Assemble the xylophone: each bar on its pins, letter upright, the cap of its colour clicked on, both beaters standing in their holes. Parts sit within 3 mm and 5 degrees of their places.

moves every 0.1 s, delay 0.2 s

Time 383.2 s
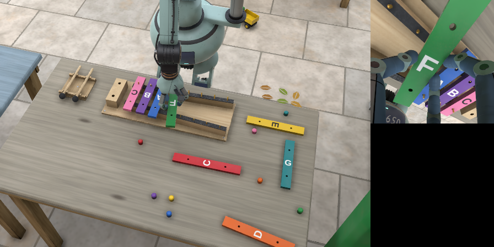C553 R495784491499600499401499515035t500470647i518515644m482515644e496646535

R514498510501506499500m504494498
hold
hold
hold
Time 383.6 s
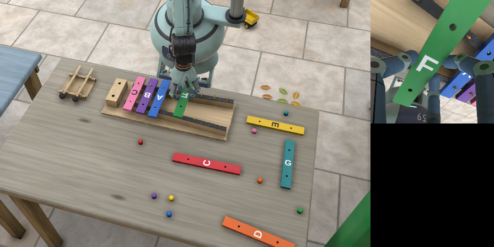C553 R502783497499600500403499526035t500470647i518515644m482515644e498644538

hold
R499507500499501495500
R498513500498501492500
R497516500498500494500
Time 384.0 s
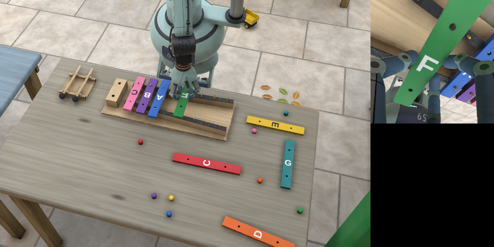C553 R502784497502600499403502526035t500470647i518515644m482515644e498645537

R499516500
R500516500
R500514500
R500512500
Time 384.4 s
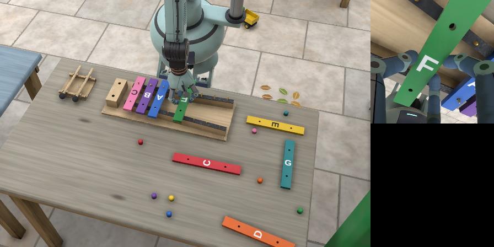C553 R502791497508600498404508526035t500470647i518515644m482515644e496649531

R500511501
R500506500
R500502500
hold
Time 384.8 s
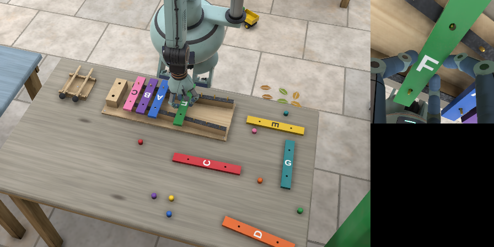C553 R502796496508600498404508526035t500470647i518515644m482515644e495652527

hold
Rt500506498i498497499m502496499
Rt500501500i499500500m501500500
Rt500498500i502501500m498501500
Rt500496500i504502500m496502500
Rt500494500i509503501m490503501
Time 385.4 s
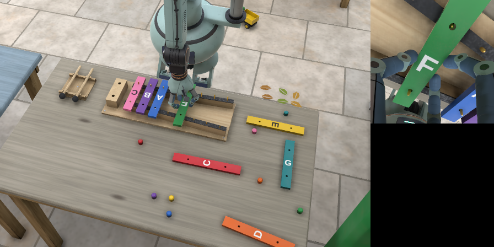C553 R502796496507600498404508526038t500467647i519516644m482516644e495652527

Ri510502502m489503502
Rt500499500i508501502m491501502
Ri505500501
R500493500
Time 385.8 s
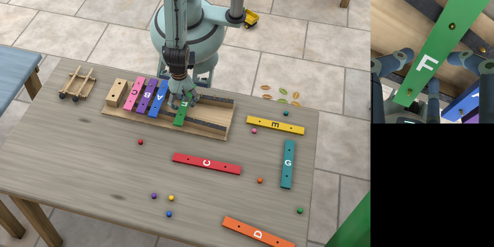C553 R502796496508600498404508526054t500463647i529518646m471518646e495652527

R500481500i502500500
R513476497500496500500t500496499i505502500m495502500
R533480493499487500500
R549489489499480501500t500497500
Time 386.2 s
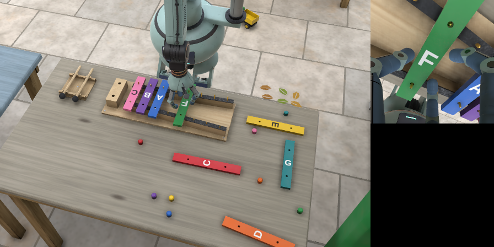C553 R504789496508600497403508524057t500463647i531518646m469518646e497648533

R556497487499475501500
R557502487499472500500
R557503488499470500500
R559503487499468500500
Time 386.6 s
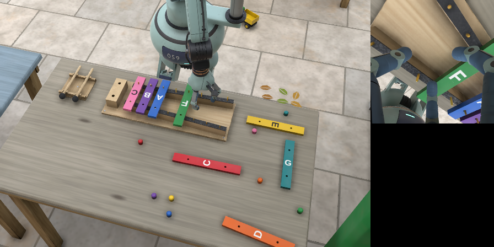C553 R526787491506600498401506489064t500460647i534519646m465520646e507648532

R558503488499467501500
R557503488499467501500
R557503488499467501500
R557503487499467501500
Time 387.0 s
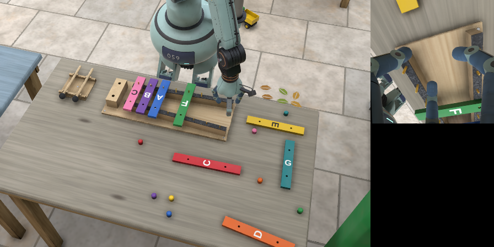C553 R551788486504600500418504444064t500460647i535520646m465520646e521654527

R557503487499469501500
R556503488499472501500
R555503489499474501500
R548502490499479501500
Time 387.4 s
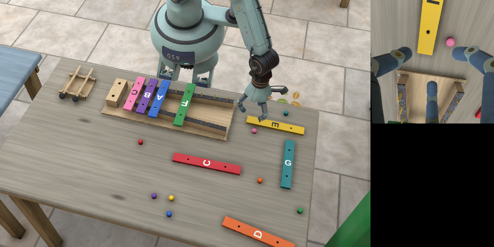C553 R578789481501600500456501410064t500460647i535520646m465520646e535662524

R536502492499485501500
R522501495500492500500
R509500498500497499500
hold
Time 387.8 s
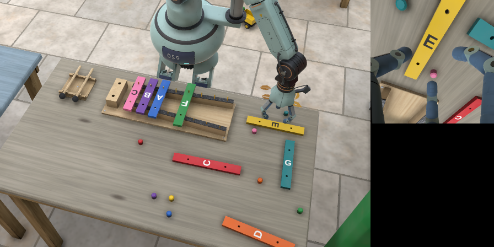C553 R592789478500600500474500404064t500460647i535520646m465520646e544670523

R499500500
hold
hold
R499512500
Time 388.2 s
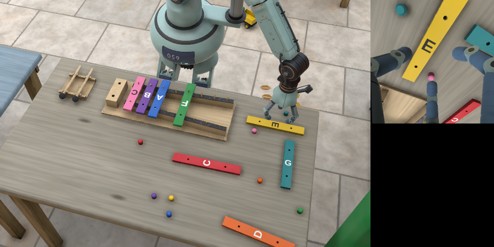C553 R592789478501600500474500403064t500460647i535520646m465520646e544670523

R499525499
R499534499500500501500
R499535499t500506500i495498500m505497500
R499530500t500512500i490495500m510494500
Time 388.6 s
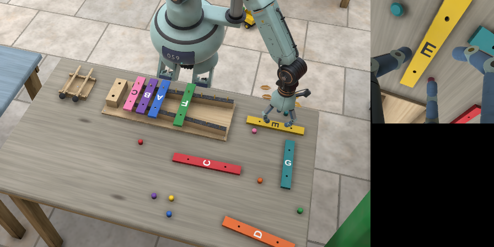C553 R592798478500600500474500403064t500460647i535520646m465520646e547675520

R500520500t500512500i490495500m510494500
R500510501t500512500i490494500m510494500
Rt500502499i500499500m501499499
Rt500505497i497496498m504496497
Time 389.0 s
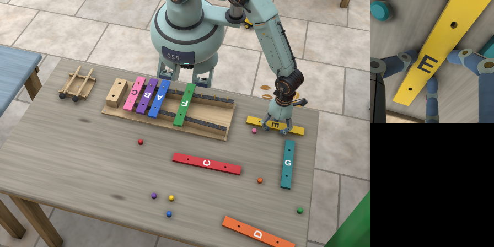C553 R592807477500600500474500403044t500470647i525516647m474516647e549681517

R500502500t500509496i493493496m508493496
Rt500511496i491492496m509492496
Rt500512497i492492497m508492497
R500498500t500511497i494492498m505492498
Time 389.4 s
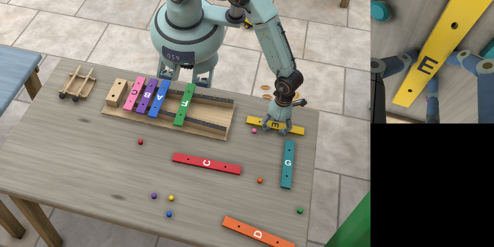C553 R592808478500600500474500403040t500470646i522515645m478515645e549681517

R498487500500501500500i496492498
R494474501500503500500i497492498m503492498
R480465504500509500500
R465462507500516500500
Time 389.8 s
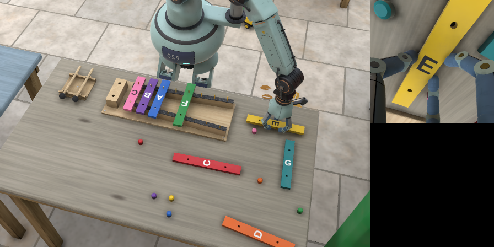C553 R591802478500600500472500404038t500469647i521515645m479514645e547677519

R454465510500524500500t500512496i498492498m502491498
R449472511500529500500
R446481511501533500500
R442489512501538501500i499491498m502491498
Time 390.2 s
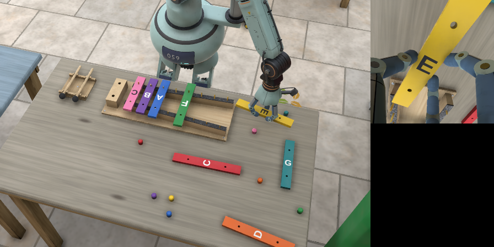C553 R573788481501600499443500418038t500469647i521514645m479514645e533661525

R441494512501540501500
R442496512500539501500
R442497512500539501500i500492498m501491498
R442497513500538501500
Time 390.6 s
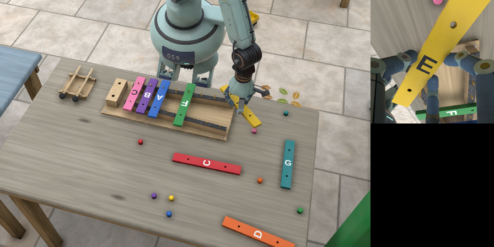C553 R548785486500600500408500462039t500469647i521514645m479514645e519652529

R442496512500535500500
R445496512500530500500
R456497509500522501500
R470499506500514501500
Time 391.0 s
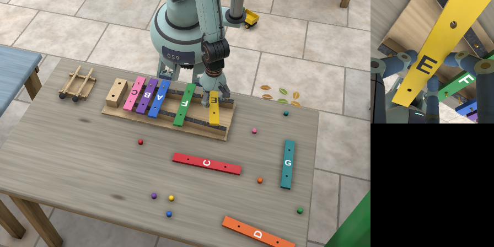C553 R523783492501600499401501513039t500469647i522514645m479513645e507647534

R484499503500507501500
hold
R500500500
hold
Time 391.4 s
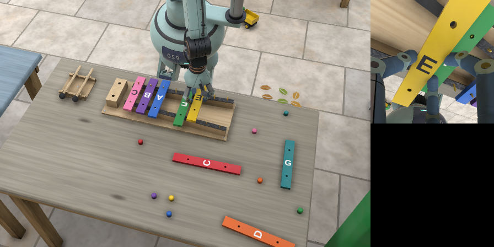C553 R514783493500600499403500526039t500469647i522514645m479513645e503645536

hold
hold
R499506500501500500500
R499513500
R499516500501500499500
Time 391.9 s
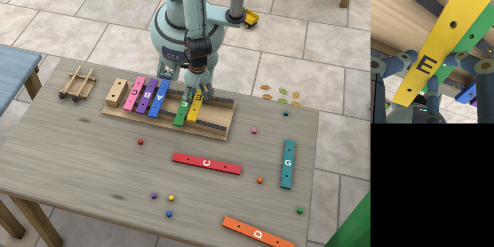C553 R514783493500600499403500526039t500469647i522514645m479513645e504646535

R499516500
R500516501
R500515501
R500513500
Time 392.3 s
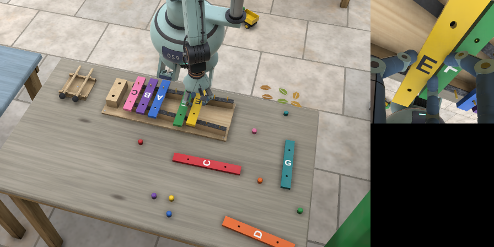C553 R514790493500600501403500526039t500469647i522514645m479513645e504650529

R500510500
R500506500
hold
hold
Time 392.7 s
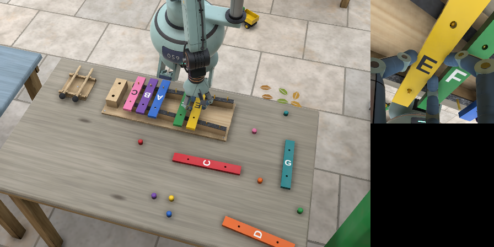C553 R514795493500600501403500526039t500469647i522514645m479513645e504653525

Rt500510497i499496499m501496499
Rt500503499i500498500m500498500
Rt500499500i501500500m499500500
Rt500497500i503501500m497501500
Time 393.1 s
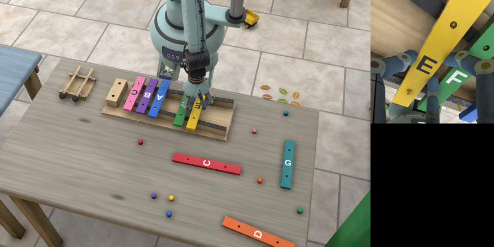C553 R514795493501600501403500526039t500469647i521514645m479514645e504653525

Rt500495500i505502500m495502500
Rt500495500i508503501m491504501
Rt500498500i508503502m493503501
Ri505502501
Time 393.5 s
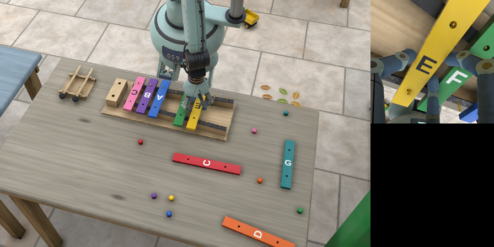C553 R514796493501600501403500526047t500464647i525516645m475515645e505653525

R500498500t500501500m497501501
R500487499500499500500m497501501
R502475498500495500500t500497499i504503500m495503500
R506477493500481500500t500497500
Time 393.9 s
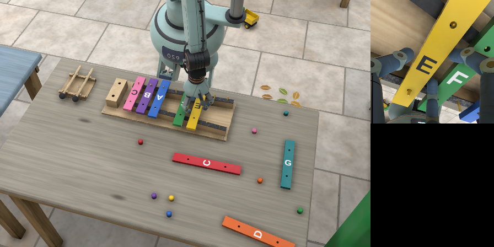C553 R514795493500600501403500526055t500463647i531518646m470518647e504652527

R511485488500467500500
R512493485501461500500t500499500
R511496486501461500500i501500500
R510498488500460500500
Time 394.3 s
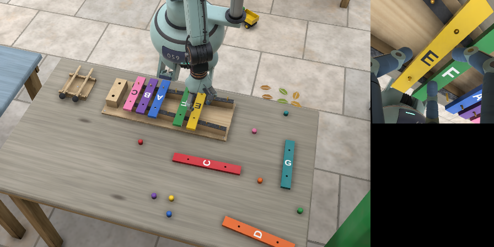C553 R517786490500600501400500491063t500460647i534520646m465520646e505649531

R510499489500459500500
R510499489500460500500
R510499489500459499500
R509498489500459499500
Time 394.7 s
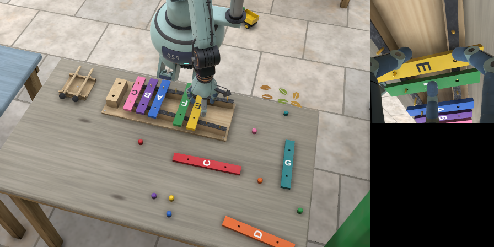C553 R522785485499600501422500437064t500460647i534520646m465520646e508651529

R509498490500459500500
R509499490500460500500
R509499489500460499500
R509499489500460499500
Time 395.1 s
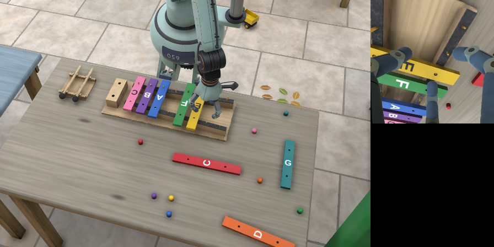C553 R526785480499600501473501404064t500460647i534520646m465520646e510652527

R509498489500459500500
R509498490500460500500
R509498489500460499500
R510499488500460499500
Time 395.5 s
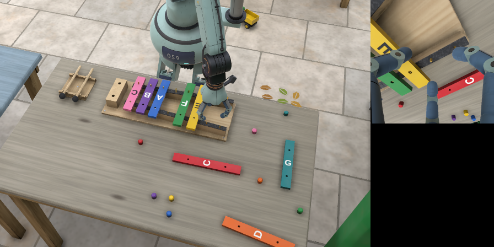C553 R530784475499600501532501405064t500460647i534520646m465520646e511654525

R510499488500459500500
R511498487499459500500
R511498487499463499500
R509499490500470499500
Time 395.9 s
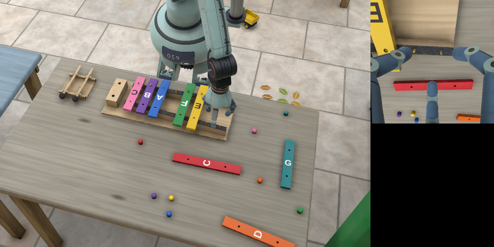C553 R534783470500600501580501440064t500460647i534520646m465520646e513656523

R507499492500478500500
R504499495500489500500
R502500499500497500500
hold
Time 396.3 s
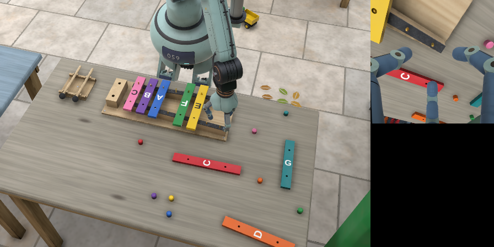C553 R538782466500600500597500477064t500460647i534520646m465520646e515658521

R500500500500500500500
hold
hold
B501502500
B501506500
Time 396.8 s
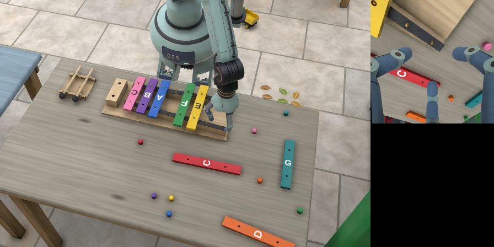C553 R538782466500600500597500478064t500460647i534520646m465520646e515658521

B502511500
B503516500
B503519500
B504523500
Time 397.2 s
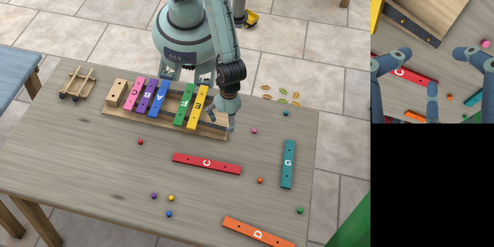C553 R542782464500600500597500477064t500460647i534520646m465520646e519658519

B504526500
B505530500
B505532499
B506535499
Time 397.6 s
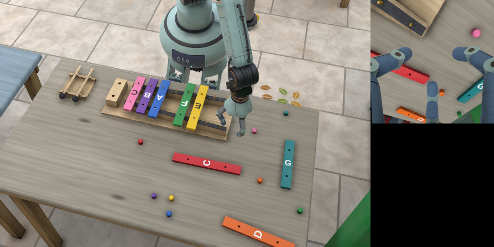C553 R552782459500600500597500477064t500460647i535520646m465520646e529658515

B506536500
B506536500
B507538500
B507538500
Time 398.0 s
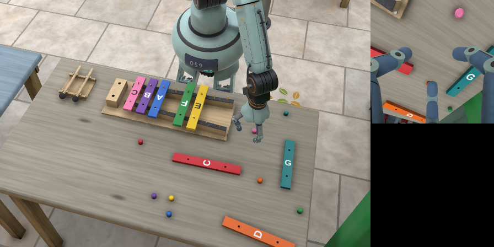C553 R566782453500600500597500477064t500460647i534520646m465520646e543658508

B506537500
B506536500
B506535500
B506533499
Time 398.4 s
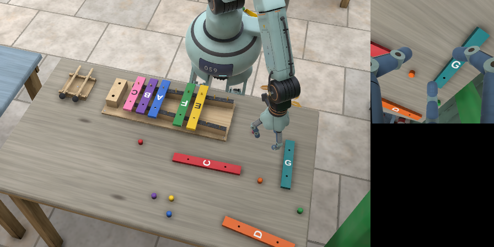C553 R581783446500600500597500477064t500460647i535520646m465520646e558658501

B505531499
B505528500
B504524500
B503521500
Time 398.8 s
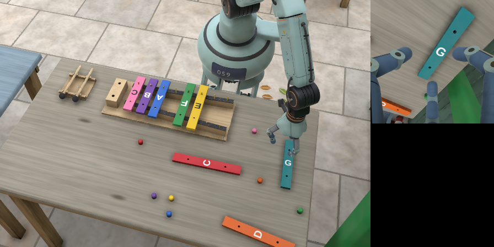C553 R594783440500600500597500477064t500460647i534520646m465520646e571658495

B503517500
B502513500
B502508500
B501504500
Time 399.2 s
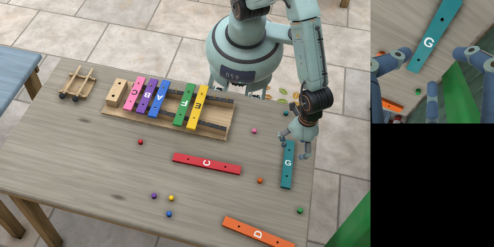C553 R601783436500600501597500477064t500460647i534520646m465520646e578658492

hold
hold
hold
hold
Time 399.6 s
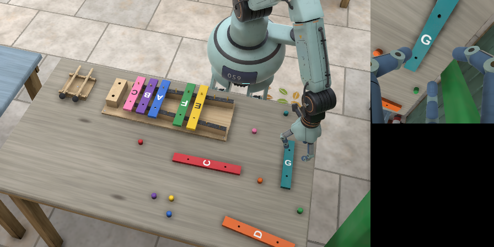C553 R601782436500600500597500477064t500460647i534520646m465520646e578658492

R499511500
R498523500
R498533500
R498537500
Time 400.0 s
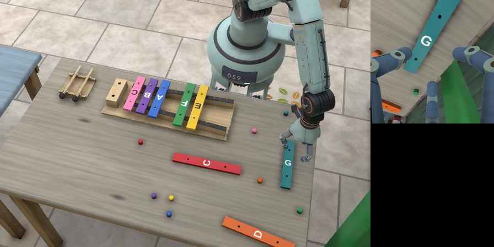C553 R601787436500600501597500477064t500460647i534520646m465520646e579660489

R498539501
R498534501t500506500i495497500m505497500
R498526500t500512500i490494500m510494500
R499518500t500512500m510494500
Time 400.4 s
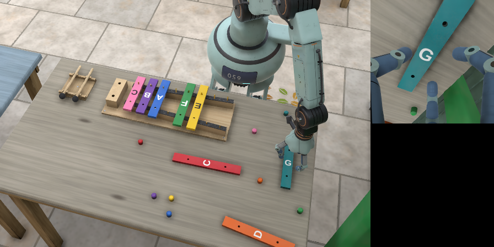C553 R600803436500600501597500477062t500461647i534520646m466520646e581670482

R500509500t500512500i490494500m510494500
Rt500502500i499499500m501499500
Rt500505498i496496498m505496498
Rt500509496i492493496m509493496
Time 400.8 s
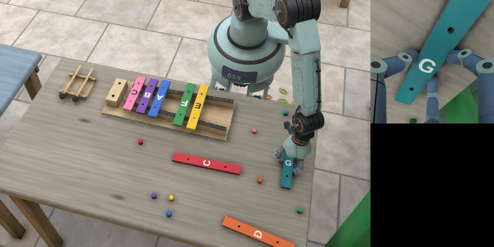C553 R600807436500600500597500477044t500470648i525516647m474516647e581673480

Rt500510496i490492495m510492495
Rt500512496i491492496m509492496
R500499501i493493497m507493497
R498488502500501500500
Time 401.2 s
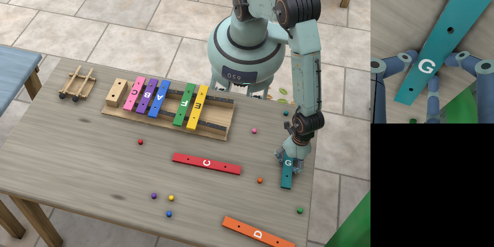C553 R600808436500600500597500477038t500470646i520515644m479515645e581673479

R492475505500505500500
R475473515500516500500
R457478525500527500500
R449482529500535500500
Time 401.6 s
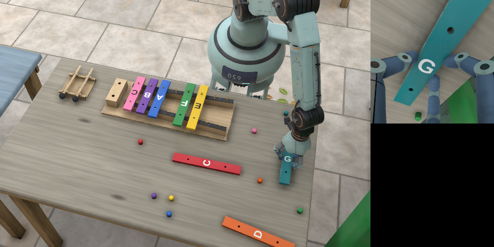C553 R595800439500600500594500467036t500470646i519515644m481515644e578666484

R448484530500540500500
R449486530500541500500
R451487529500542500500
R453489528501542500500
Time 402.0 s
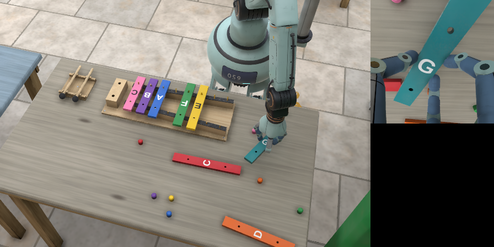C553 R573793452501600499562499421036t500470646i519515644m481515644e565655493

R455490526501541501500
R456492525501541501500
R457494525500542500500
R457496525500542500500
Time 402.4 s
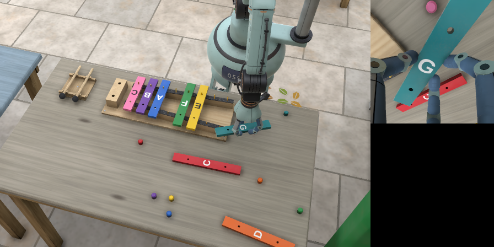C553 R553789463500600500504500400036t500470646i519515644m481515644e556649502

R457496525501541501500
R456496525501541501500
R456496526501542501500
R455496527500542501500
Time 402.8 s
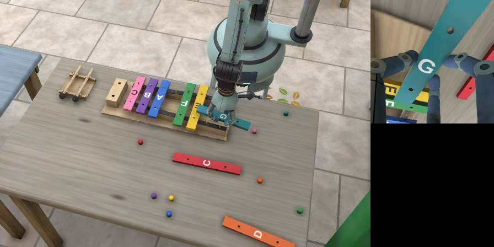C553 R532787475501600500438500422036t500470646i519515644m481515644e548646508

R453496528500542501500
R451495528500541500500
R450495529500540500500
R449496530501539501500
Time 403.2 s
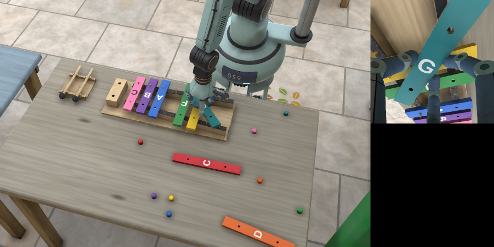C553 R514785485501600499406500467036t500470646i519515644m481515644e539645514

R449496529501536501500
R458496525501527501500
R470497518501518501500
R485499509501509501500
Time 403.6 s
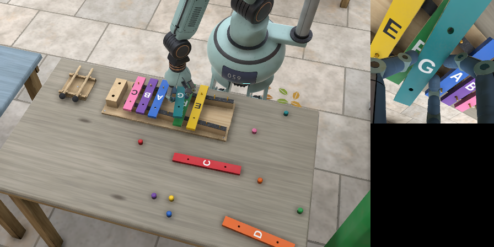C553 R493783497500600499402500518036t500470646i519515644m481515644e530646520

hold
hold
hold
R500506498500499499500
